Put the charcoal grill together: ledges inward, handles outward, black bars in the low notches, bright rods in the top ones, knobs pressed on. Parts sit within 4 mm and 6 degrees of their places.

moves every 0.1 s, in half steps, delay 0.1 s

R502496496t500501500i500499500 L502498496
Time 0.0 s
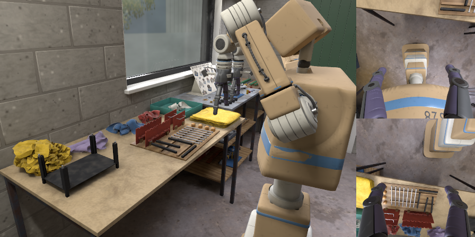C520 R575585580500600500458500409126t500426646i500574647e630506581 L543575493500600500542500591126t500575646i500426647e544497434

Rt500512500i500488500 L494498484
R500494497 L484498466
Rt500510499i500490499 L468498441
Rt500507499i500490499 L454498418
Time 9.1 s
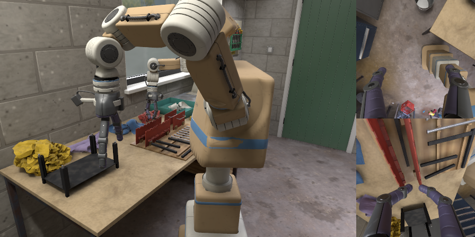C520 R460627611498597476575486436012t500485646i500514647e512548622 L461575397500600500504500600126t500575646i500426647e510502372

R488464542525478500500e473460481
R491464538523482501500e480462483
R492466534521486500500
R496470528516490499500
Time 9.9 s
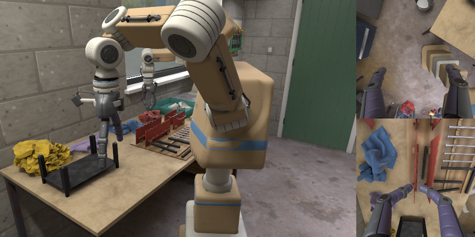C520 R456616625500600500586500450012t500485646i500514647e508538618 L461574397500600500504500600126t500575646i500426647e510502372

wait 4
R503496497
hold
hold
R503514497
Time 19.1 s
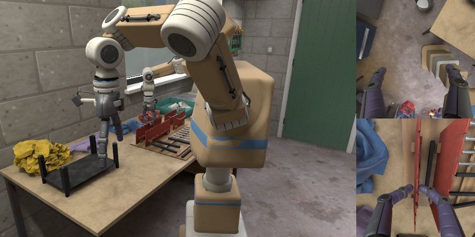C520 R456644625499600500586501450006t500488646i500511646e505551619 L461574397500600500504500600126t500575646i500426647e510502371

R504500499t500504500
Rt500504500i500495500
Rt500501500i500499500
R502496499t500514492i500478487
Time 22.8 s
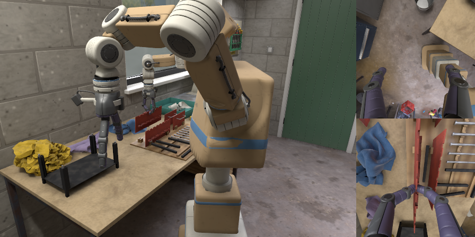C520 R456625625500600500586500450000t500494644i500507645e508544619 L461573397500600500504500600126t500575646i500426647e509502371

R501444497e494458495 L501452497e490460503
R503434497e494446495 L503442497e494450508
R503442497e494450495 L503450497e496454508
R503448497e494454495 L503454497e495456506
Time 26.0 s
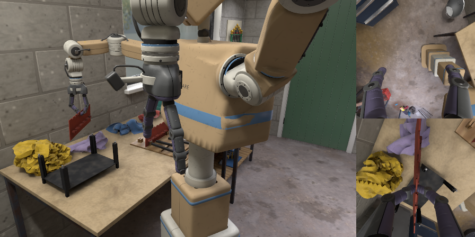C520 R380603552500600500600500498000t500494644i500506645e428523572 L495552356500600500454500589126t500575646i500426647e550481355

hold
hold
hold
hold
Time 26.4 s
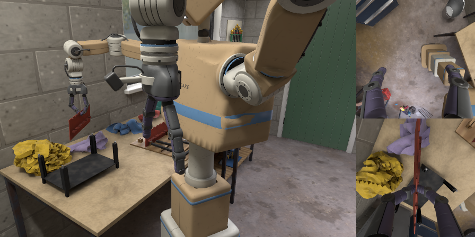C520 R380603551500600500600500498000t500494644i500506645e428523572 L495552355500600500454500589126t500575646i500426647e550481355

R503492495500502500500
R500490488500506500500
R497490477502514498500e485488472
R492490470502520498500e479484461
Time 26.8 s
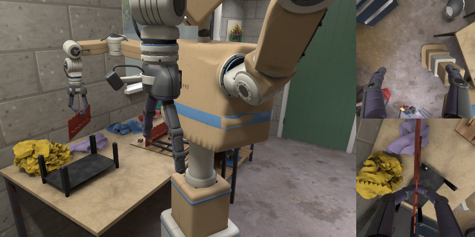C520 R380603550500600500600500493000t500494644i500506645e427522570 L495552356500600500454500589126t500575646i500426647e550481355

R486490458502526498500e476480448
R484490450502532498500e472482437
R483490445503536496500e470488427
R483492443501538496500e471498423
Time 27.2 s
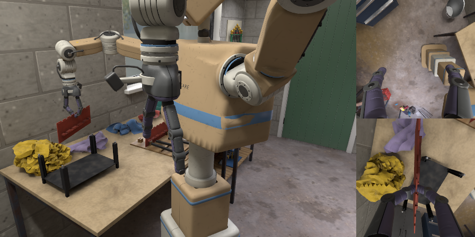C520 R376603540503600502596498472000t500494644i500506645e422519559 L495552355500600500454500589126t500575646i500426647e550481355

R484496446501536496500e475506423
R486500450503532496500e479508422
R490502459502526498500e484506429
R492502468500520498500e489510445
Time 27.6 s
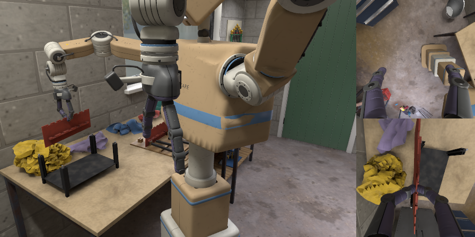C520 R372604530506600502587496450000t500494644i500506645e418520545 L495552355500600500454500589126t500575646i500426647e550481355

R498502481500514500500e492514458
R500500490500508500500e495508473
R505498497
hold
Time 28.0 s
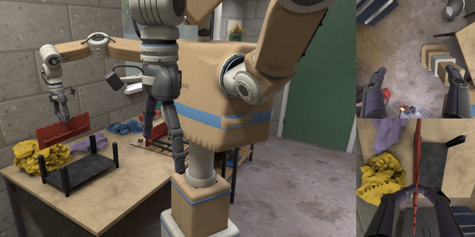C520 R371606527507600502583495444000t500494644i500506645e417522540 L495552355500600500454500589126t500575646i500426647e550481355

hold
hold
hold
hold
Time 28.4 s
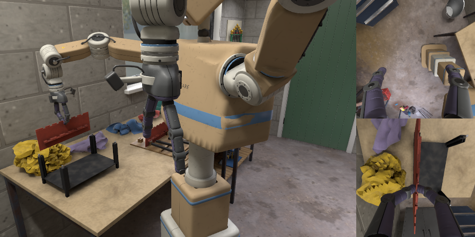C520 R371606527507600502583495444000t500494644i500506645e417522540 L495552355500600500454500589126t500575646i500426647e550481355

R508492500
hold
hold
hold
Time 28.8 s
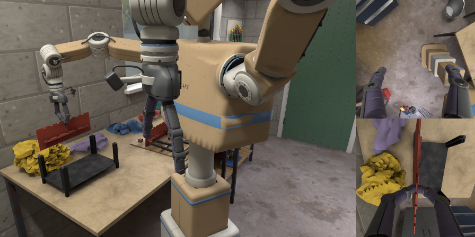C520 R371606527507600502583495444000t500494644i500506645e417522541 L495552355500600500454500589126t500575646i500426647e550481355

R506496499498500498500
R506502499
R506506499498500498500
R504508499498500498500
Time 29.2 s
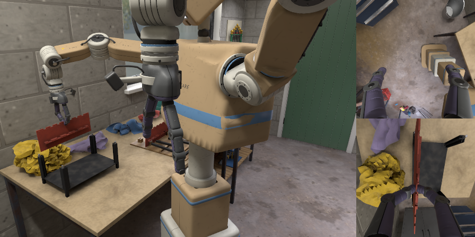C520 R371608527508600501583494444000t500494644i500506645e417523540 L495552355500600500454500589126t500575646i500426647e550481355

R506508499
R506504499
R506498499498500500500
hold
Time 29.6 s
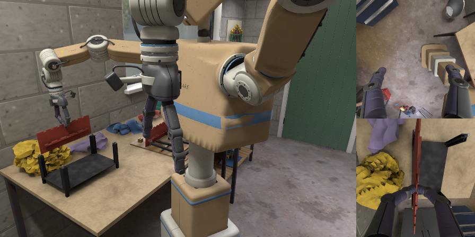C520 R371610527509600500583492445000t500494644i500506645e416525539 L495552355500600500454500589126t500575646i500426647e550481355

R506492499500500500500
R506492499
hold
hold
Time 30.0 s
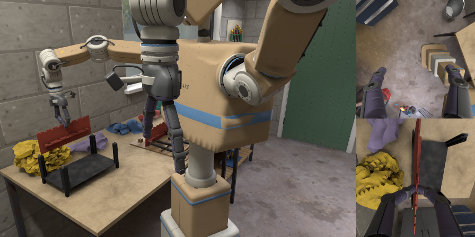C520 R371610527509600500583492445000t500494644i500506645e416525538 L495552355500600500454500589126t500575646i500426647e550481355

R506494501
R504496499
R504498499502500498500
R506500499
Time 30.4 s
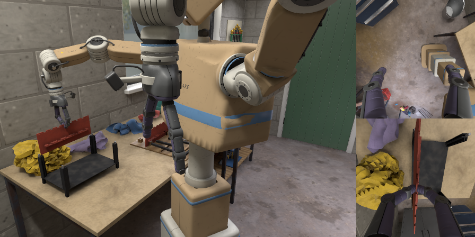C520 R371611527510600500583492445000t500494644i500506645e416526537 L495552355500600500454500589126t500575646i500426647e550481355

R506502499t500532476i500452454
R506500499500500502500
R506500499498500502500
R508498502495500503500
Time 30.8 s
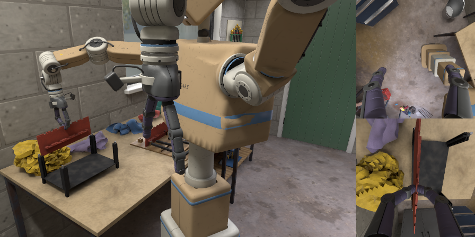C520 R371613527509600500583492445000t500494644i500506645e416527537 L495552355500600500454500589126t500575646i500426647e550481355

R507500504495500503500
R507500504495500503500
R508500502
R508500502498500502500
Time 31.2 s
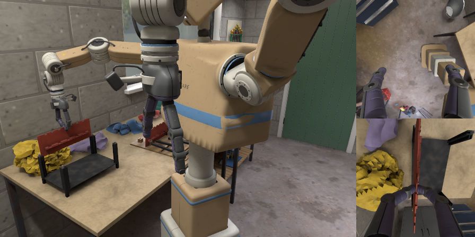C520 R371614527508600497583492445000t500494644i500506645e416527542 L495552355500600500454500589126t500575646i500426647e550481355

R506500499498500502500
R506500501
hold
hold
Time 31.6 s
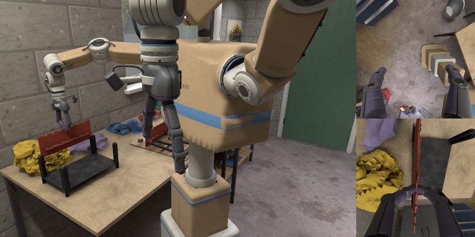C520 R371616527507600496583492445000t500494644i500506645e417528544 L495552355500600500454500589126t500575646i500426647e550481355

hold
hold
R506496499
R506500499
R504504499
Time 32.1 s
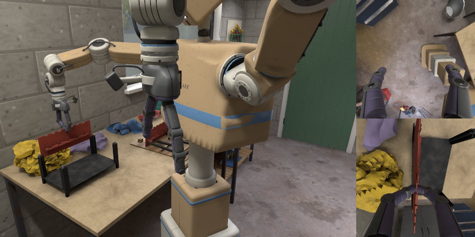C520 R371617527507600496583492445000t500494644i500506645e417528544 L495552355500600500454500589126t500575646i500426647e550481355

R504504501
R506502501
R506502501
R506502499
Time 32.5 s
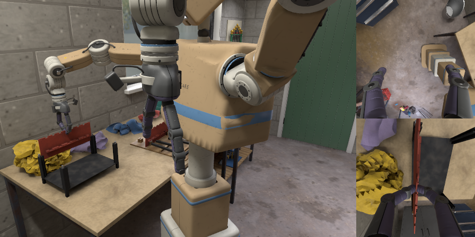C520 R371619527507600496583492445000t500494644i500506645e417530543 L495552355500600500454500589126t500575646i500426647e550481355

R504502499
R504502501
R506502501
R506502499
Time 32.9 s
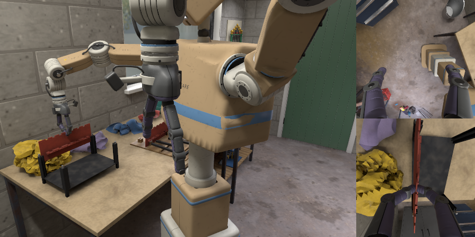C520 R371621527507600496583492445000t500494644i500506645e416531543 L495552355500600500454500589126t500575646i500426647e550481355

R506502499
R504502499
R504504501
R506504501
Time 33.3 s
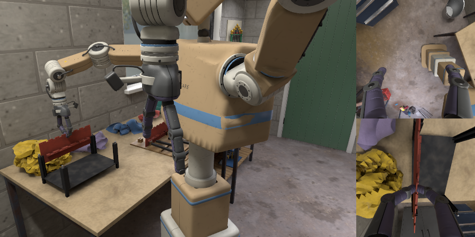C520 R371623527507600496583492445000t500494644i500506645e416532542 L495552355500600500454500589126t500575646i500426647e550481355

R506504501
R506506501
R506506501
R508506502
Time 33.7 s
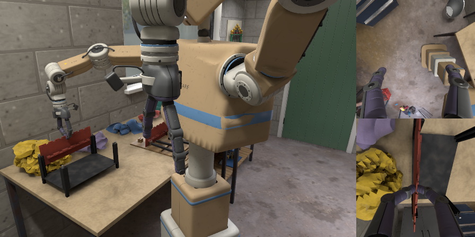C520 R371626527507600496583492445000t500494644i500506645e416534541 L495552355500600500454500589126t500575646i500426647e550481355

R507508504
R507508504
R507508504
R505508503
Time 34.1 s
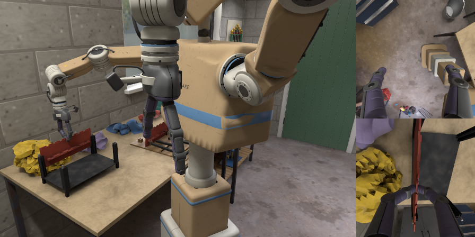C520 R371628527507600496583492445000t500494644i500506645e416536541 L495552355500600500454500589126t500575646i500426647e550481355

R505508503
R505508503
R506506501
R504504499
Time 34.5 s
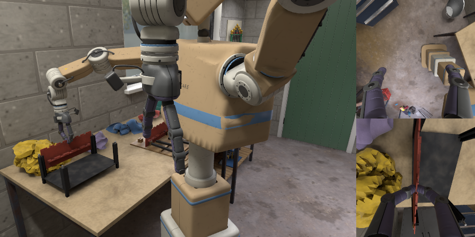C520 R371631527507600496583492445000t500494644i500506645e416538540 L495552355500600500454500589126t500575646i500426647e550481355

R506504499
R506506499
R506506499
R506506501
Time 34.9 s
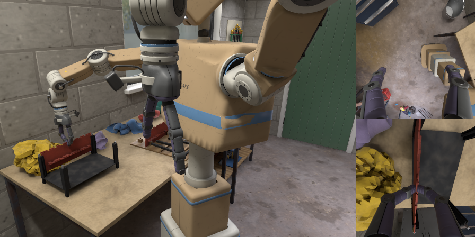C520 R371634527507600496583492445000t500494644i500506645e416540539 L495552355500600500454500589126t500575646i500426647e550481355

R505506503
R505506503
R506506501
R506506501
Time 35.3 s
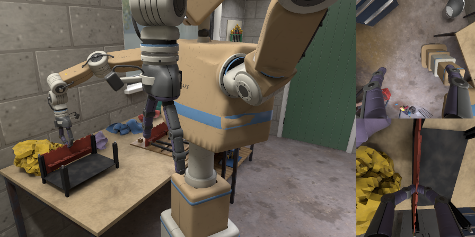C520 R371637527507600496583492445000t500494644i500506645e416542538 L495552355500600500454500589126t500575646i500426647e550481355

R506504501
R506500501
hold
hold
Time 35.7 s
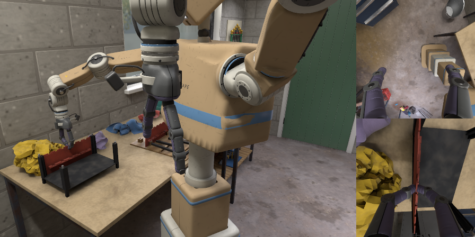C520 R371638527507600496583492445000t500494644i500506645e417543537 L495552355500600500454500589126t500575646i500426647e550481355

R504500499t500525484i500459468
Rt500509496i500484492
Rt500499500i500501500
R506498501t500497500i500503500
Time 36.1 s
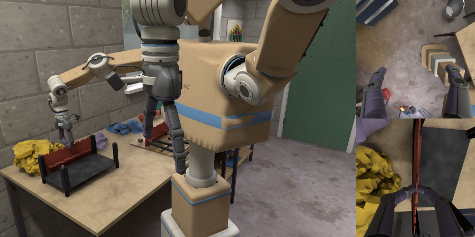C520 R371638527507600496583492445000t500493645i500508646e417543537 L495552355500600500454500589126t500575646i500426647e550481355

R506492501t500496500i500504500
R505484503
R506474501t500498500i500503500
R506466501t500497500
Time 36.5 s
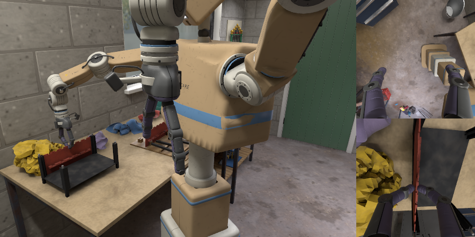C520 R371636527507600496583492445006t500489645i500512646e416541538 L495552355500600500454500589126t500575646i500426647e550481355

R506454501t500497501i500502501
R506446501t500497501i500502501
R504450501
R504462501i500501500
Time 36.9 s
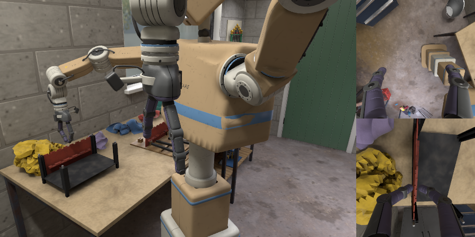C520 R371626527507600496583492445011t500486646i500514647e416535542 L495552355500600500454500589126t500575646i500426647e550481355

R504478499
R506490499
hold
hold
hold
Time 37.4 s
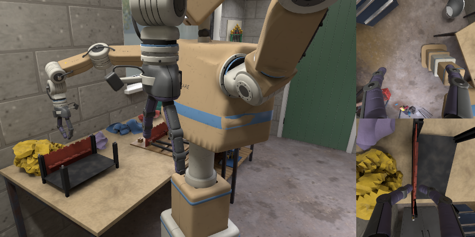C520 R371624527507600496583492445012t500486646i500514647e416533542 L495552355500600500454500589126t500575646i500426647e550481355

hold
R504496501
R502496500
hold
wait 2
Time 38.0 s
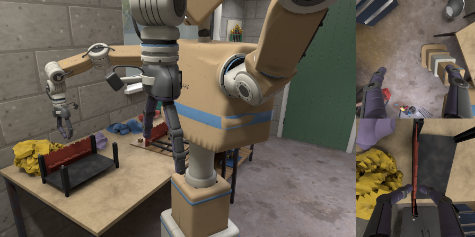C520 R371624527507600496583492445012t500486646i500514647e416533542 L495552355500600500454500589126t500575646i500426647e550481355

B497498497
B489491488
B477483476
B466475465
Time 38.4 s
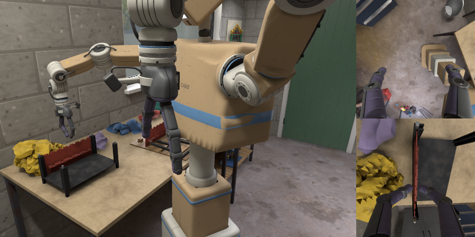C520 R375624536507600496581492442012t500486646i500514647e421533551 L493553359500600501457500590126t500575646i500426647e549481359

B460471459
B460470459
B464474463
B473480472
